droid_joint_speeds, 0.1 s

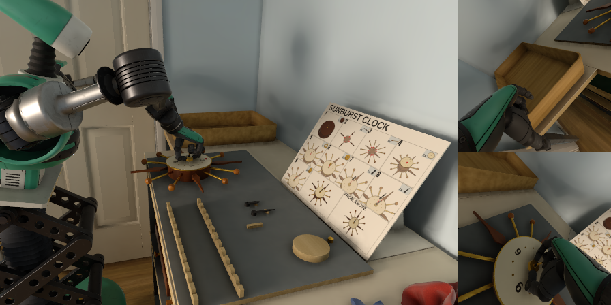R joints 129 28 -117 121 63 -60 89, 481 5 56, 0 0 -100, 97 24 0, 10, tips 18 29 107, 18 63 108, 6 45 63, -10 42 56, -22 41 51. L joints 137 104 -113 105 93 -65 -15, 463 492 96, -1 1 -100, -97 26 1, 62, tips 15 6 124, 15 -99 125, 6 -43 74, -10 -40 66, -22 -39 60. Torso joints 161. Base. Camera 291 -984 457, 30 89 -34, 95 -30 3

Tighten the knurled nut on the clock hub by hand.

[-0.14, -0.73, 0.14, -0.50, 0.57, -1.22, 1.63, 1.00, 0.000, 0.000, 0.000, 0.000, 0.000, 0.000, 0.000, 0.000, 0.000, 0.000, 0.000, 0.000, 0.000, 0.000, 0.000, -0.03, -0.01, -0.05, -0.01, 0.00, 0.05, -0.01, 0.35, 0.000, 0.000, 0.000, 0.000, 0.000, 0.000, 0.000, 0.000, 0.000, 0.000, 0.000, 0.000, 0.000, 0.000, 0.000, 0.014, 0.000, 0.000, 0.00]
